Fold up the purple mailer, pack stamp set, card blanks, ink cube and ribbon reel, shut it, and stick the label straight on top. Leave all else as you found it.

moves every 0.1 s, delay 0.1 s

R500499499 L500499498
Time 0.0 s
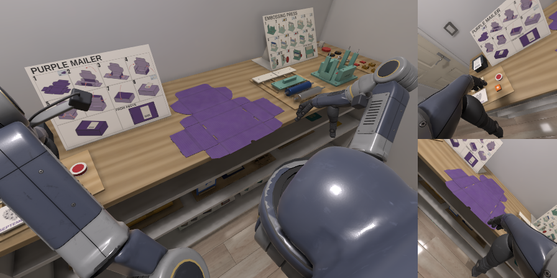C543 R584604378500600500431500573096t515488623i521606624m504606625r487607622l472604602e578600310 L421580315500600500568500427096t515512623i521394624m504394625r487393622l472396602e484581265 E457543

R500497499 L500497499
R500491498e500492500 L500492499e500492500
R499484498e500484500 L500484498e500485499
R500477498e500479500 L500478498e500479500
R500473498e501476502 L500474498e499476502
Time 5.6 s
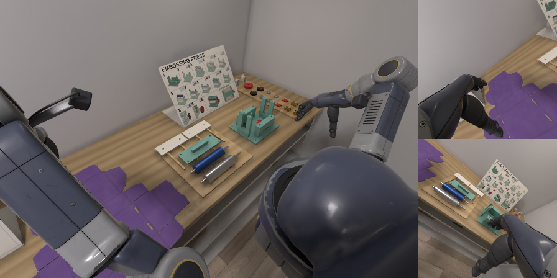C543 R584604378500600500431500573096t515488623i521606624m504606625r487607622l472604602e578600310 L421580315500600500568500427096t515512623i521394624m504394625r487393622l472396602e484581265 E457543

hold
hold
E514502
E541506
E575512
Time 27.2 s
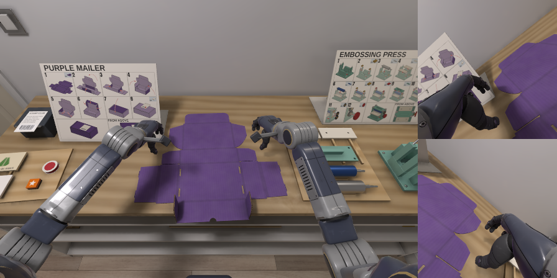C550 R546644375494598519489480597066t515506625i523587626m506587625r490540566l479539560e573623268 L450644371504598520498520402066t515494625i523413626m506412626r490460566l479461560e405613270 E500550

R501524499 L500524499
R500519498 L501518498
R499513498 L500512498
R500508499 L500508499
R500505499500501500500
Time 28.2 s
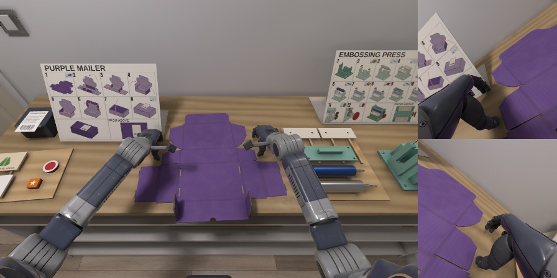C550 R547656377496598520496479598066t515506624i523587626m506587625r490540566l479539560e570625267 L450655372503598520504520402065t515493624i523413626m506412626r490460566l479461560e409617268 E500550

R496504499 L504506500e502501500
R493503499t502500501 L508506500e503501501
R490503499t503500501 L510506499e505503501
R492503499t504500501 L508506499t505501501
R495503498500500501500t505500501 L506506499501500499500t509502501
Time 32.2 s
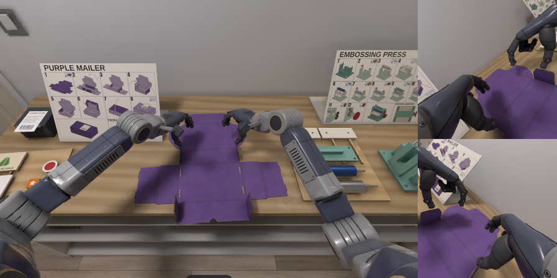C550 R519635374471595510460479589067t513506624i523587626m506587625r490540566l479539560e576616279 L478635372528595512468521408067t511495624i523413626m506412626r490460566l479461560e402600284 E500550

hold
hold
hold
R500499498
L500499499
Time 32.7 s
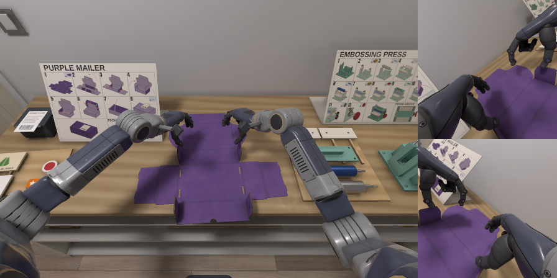C550 R519635374471595509460479589066t515506624i523587626m506587625r490540566l479539560e576616279 L478635372528595512468521408066t515494624i523413626m506412626r490460566l479461560e402600284 E500550

R500499499
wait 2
R499499495500493496500t500509500i500492500m500492500 L490500490501498500500t500491500i500508500m500508500
R497499490500486492500t500512500i500489500m500488500 L479500481502495500500t500488500i500511500m500512500e488509475
R496499485501481489500t500512500i500489500m500488500 L470500474502491500500t500488500i500511500m500512500
R496499482501477487500t500503500i500499500m500498500r500500499 L464501470502489500500t500496500i500501500m500502499
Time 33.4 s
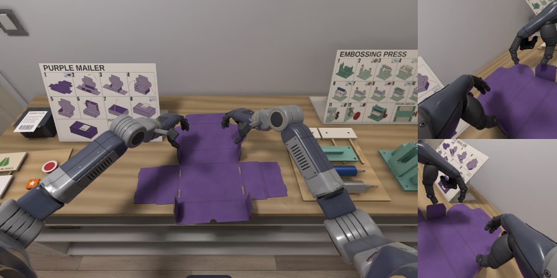C550 R518634372476597506449482584054t515512624i523581626m506581625r490540566l479539560e577615281 L473635368528595514472522407054t515487624i523419626m506419626r490460566l479461560e399602278 E500550

R495500479500475487500t501513498i500494499m500494498r500500498l500500498e508485514 L462501468502487500500t501486498i500506499m500506498r500500498l500500498
R494501477500475487500t500499500i500498500m500499500r500500499l501500500e507486513 L462502468502486501500t500501500i500502500m500502500r500500499l500501500
R495502474500475487500t501509499i500492499m500493499r500500499l500500499e505489511 L463504469501485502500t500492499i500508499m500507499r500500498l500500499
R493503469500476487500t500496501i500501500m500501501r500500501l500500501e503493507 L463506470500484503500t499505501i500499500m500499501r500500501l500500501
R491510458501480489500i500501500e502503494 L463510470499484503500i500499500
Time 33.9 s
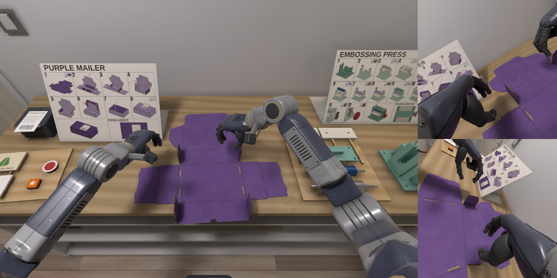C550 R517635360499600502414499551037t515521624i523573625m506573625r490540565l479539559e581608287 L452636352522594525496526404036t515478624i523427625m506427625r490460565l479461559e399614249 E500550

R490520449500484491500e501514481 L464514470499483504500e512505458
R493532461500491495500e498518476 L468520473499484504500e501496466
R496539480 L474527478499487503500e490488477
R499536493 L485532488499493502500e485487490
R500527498 L496530496499498501500e486489502
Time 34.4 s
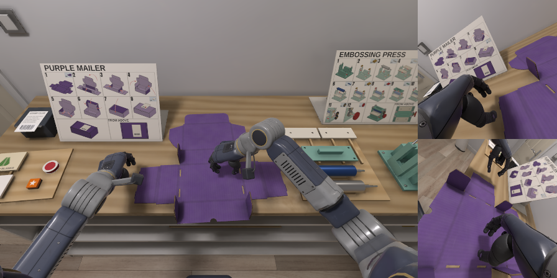C550 R513649341512599504405511529040t515519625i524574625m506574625r490540566l478539560e581615279 L433645339508595529524527407040t515481625i524426625m506426625r490460566l479461560e401614228 E500550

R500518500 L500523499e489491506
R501512499 L500516498e491493506
L500508498e495497504
R503509499i500503501 L500506500e499500503
hold
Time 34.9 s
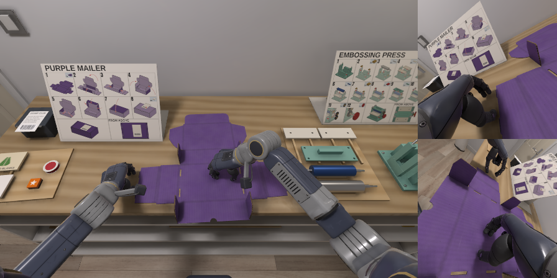C549 R512656341511599505405509529039t515519625i523572624m506574625r490540566l478539560e580618276 L432656338507595529525526407037t515478624i524426625m506426625r490460566l479461560e396610230 E500550

Ri501504502 Lt500504501
L500505501t500505501
Ri502505502 L503505501
L506505501t501506501e501502503
Ri502506502 L508505501t502507501e498500506
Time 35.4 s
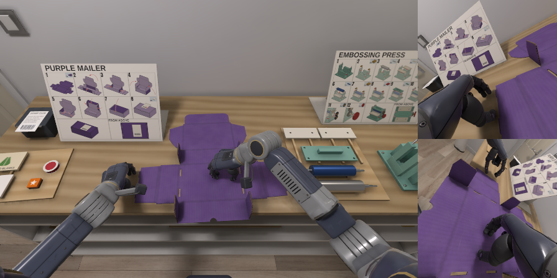C549 R512656342510599505405508529039t515519625i523572625m506574625r490540566l478539560e579618276 L432656338507596528525526407037t514478624i524426625m506426625r490460566l479461560e396610231 E500550

L509504501e499500506
Ri501507502 L507503500t505509501e498499505
Ri501508502 L503501500t505509501e496497504
L502498500t505510501e494495504
Ri501509501 L503494500t505510501e494494505
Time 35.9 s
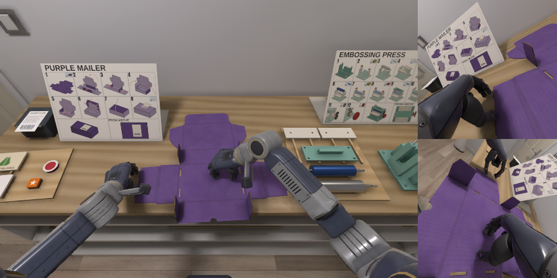C550 R512656341510599505405508529039t515519625i524571625m506574625r490540566l478539560e580618275 L434655338507596528525526407037t513478624i524426625m506426625r490460566l479461560e393608234 E500550

Ri501510501 L504490500500500499500t506508501e495495503
Ri501511501 L505486499501500498500e496495501
L507483499501501496500t507504501e496495501
Ri501512502 L511482500501501495500e496497501
L516480500501502494500t508503501e498499503
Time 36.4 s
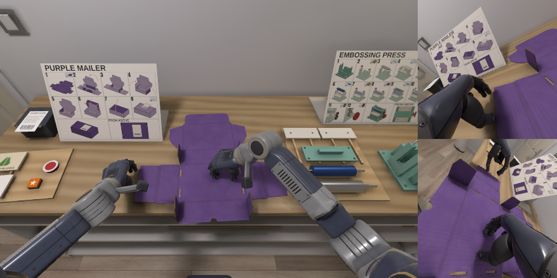C550 R512656341510599505405508529039t515519625i524572625m506574625r490540566l478539560e580618275 L435650338509595529525526407043t512483624i524426625m506426625r490460566l479461560e390604235 E500550

L521479500501502493500t510503501e500501504
Ri502513501 L528482500502502492500t512502500e504505506
Ri502514501 L532486501502502492500t513502500e509511507
L536495502501502492500t514502500e515517508
L537505503501501493500t513503501e519521507
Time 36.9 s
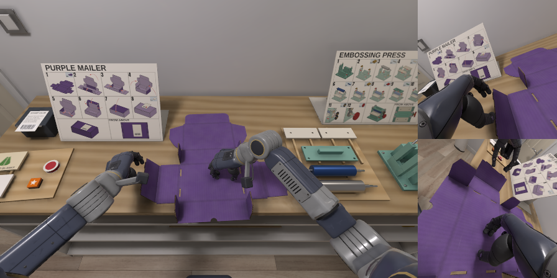C549 R513656342510599505405508529039t515519625i524573625m506574625r490540566l478539560e580618276 L445639338520593531525526407041t512481624i524426625m506426625r490460566l479461560e389605238 E500550

Ri502513501 L531512503
Ri501513501 L521512502501500499500
L503502500502501498500t501500500
L485492499502501496500t499499500
L471495499502502494500t498499500
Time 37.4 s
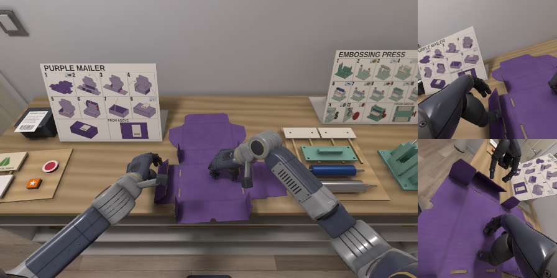C550 R512656341510599505405508529040t515519625i524574625m506574625r490540566l478539560e579618275 L457642339527590532525526407043t524484625i524426625m506426625r490460566l479461560e395612240 E500550

L464505498502502492500t497498500
Ri501513502 L466518498502502491500t495498500
Ri501514502 L474527499502502491500t493498500
L487530499502502492500
L499528500502502494500
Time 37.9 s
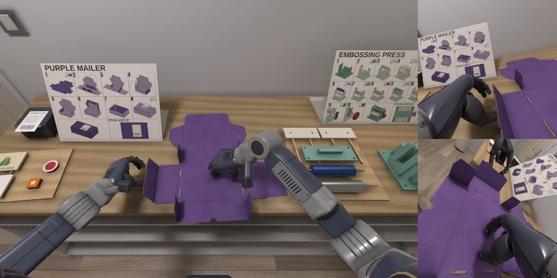C549 R513656341510599505405508529040t515519625i524573625m506574625r490540566l478539560e580618275 L441647338542584534525526407041t519482625i523426625m506426625r490460566l479461560e387600229 E500550

Ri501515501 L508520501501501496500
L513512501500502497500
L517506501500507499500
Ri501515501 L520504502500512500500
L516503503500508501500t498506500
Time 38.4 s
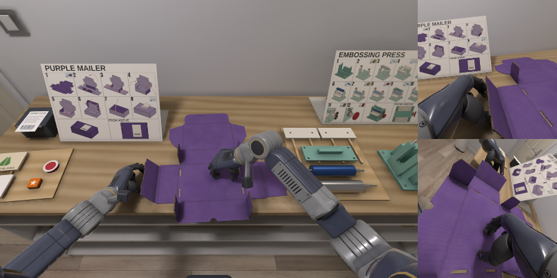C549 R513656342510599505405508529040t515519625i523574626m506574625r490540566l478539560e579618276 L445656339550580533521526406036t517476624i523426625m506426625r490460566l479461560e389603231 E500550

L512503502500503501500t497507500
Ri502516501 L510499501t497508501
L508495501t497508501i501499500
L508489501500500501500t498509501
Ri502517501 L508485501500500503500
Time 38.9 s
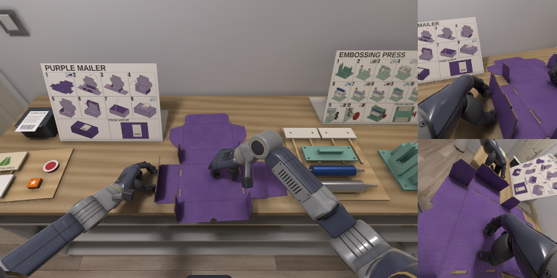C549 R513656341510599505405508529040t515519625i524573626m506574625r490540566l478539560e580618275 L450655339552580529514526404039t513480624i523427625m506426625r490460566l479461560e386601236 E500550

L509483500499499504500t502505501i502499501
Ri501517500 L511482500499499505500t504504501
L514481501499499505500
Ri501518500 L517482501499499506500t506502500i500499500e503505512
R501510499499500498500 L519484500499499506500t508501500e506509514
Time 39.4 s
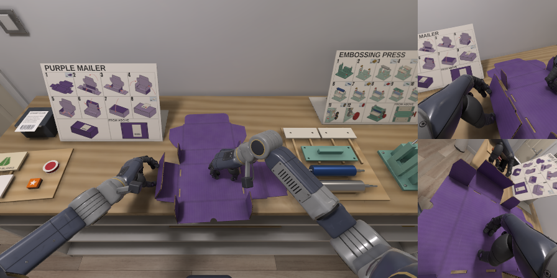C550 R513656341510599505405508529040t515519625i524574625m506574625r490540566l478539560e580618275 L453646339545585529514526404043t510483624i525426626m506426625r490460566l479461560e386601238 E500550

L521486500499498506500t509501500e509513515
L521489501500498506500t509501501
R500509499 L518493501500499504500t509501501
L503499500500500500500t508500501i499501500
Ri502517502 L486503500500500498500
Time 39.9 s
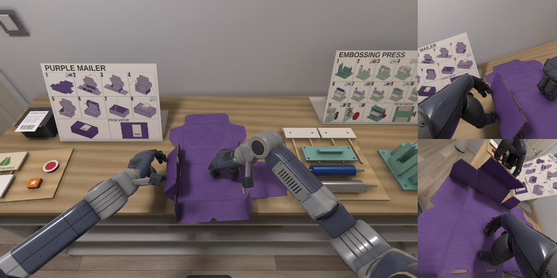C549 R513656341510599504405508529040t515519625i523575625m506574625r490540566l478539560e580618276 L461639339535589529513526404041t515482624i524425626m506426625r490460566l479461560e390606246 E500550

L472505499500500498500
L468504498500502499500t501500500
L472504498500512501500t498499500
L478503500500523504500t496499500
L481501501501527505500t495498500
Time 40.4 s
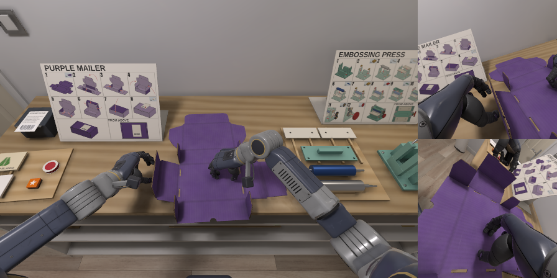C549 R513656341510599504405508529040t515519625i524574626m506574625r490540566l478539560e580618276 L449641338538589526505526404042t520482625i523426626m506426625r490460566l479461560e380591242 E500550

L483499502501524503500
L490499502500514501500
Ri501518500
L500500499500501500500
L500500499
